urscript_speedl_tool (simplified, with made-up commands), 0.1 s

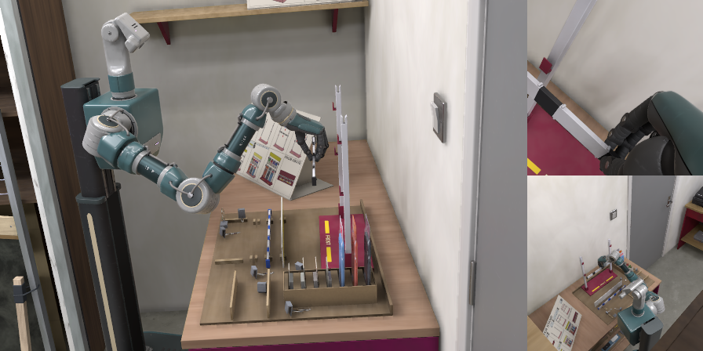R 91 623 1728, 9 100 2, 99 -10 13, 0, tips 15 40 124, 21 56 126, 4 54 125, -12 50 121, -28 52 109. Base. Camera 903, -3 36 93, 100 8 0

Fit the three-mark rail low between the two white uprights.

speedl(in_tool([-0.034, 0.124, -0.012, 0.00, 0.00, 0.00]), a=5)
rq_move(255)
set_thumb([0.000, 0.000, 0.000])
set_index([0.000, 0.000, 0.000])
set_middle([0.000, 0.000, 0.000])
set_ring([0.000, 0.000, 0.000])
set_little([0.000, 0.000, 0.000])
set_base([0.000, 0.000, 0.00])
